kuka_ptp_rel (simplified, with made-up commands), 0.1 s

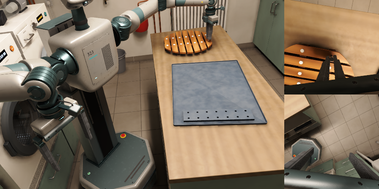R joints -4 113 17 124 -65 87 -143, 402 -450 243, 0 0 -100, 0 -100 0, 128. L joints 67 95 -72 72 -87 87 29, 363 831 70, 0 0 -100, 79 -62 0, 14. Torso joints 669. Base. Camera 901 -672 791, -51 62 -60, 82 56 -12

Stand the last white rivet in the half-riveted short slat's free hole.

L: PTP_REL {A1 -0.31, A2 0.02, A3 -0.43, A4 0.19, A5 0.24, A6 -0.70, A7 0.13}
L: GRIP(0.0)
